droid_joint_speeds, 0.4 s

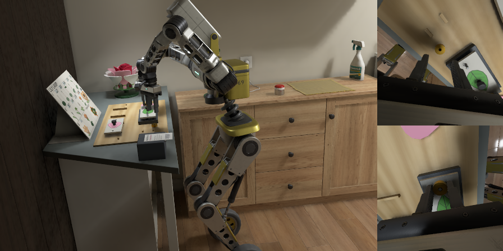R joints 119 68 -119 129 -83 82 156, 335 -260 67, 0 0 -100, -99 14 0, 29. L joints 144 -6 -132 107 -30 48 93, 337 -23 100, 0 0 -100, 47 -88 0, 47. Torso joints 353. Base. Camera 534 1754 645, -19 -92 -34, -97 23 -7

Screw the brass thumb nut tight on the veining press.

[-0.01, 0.01, 0.02, 0.01, -0.01, 0.00, 0.37, 0.61, 0.00, 0.00, 0.00, 0.00, 0.00, -0.01, 0.00, 0.57, 0.001, 0.000, 0.000, 0.000]
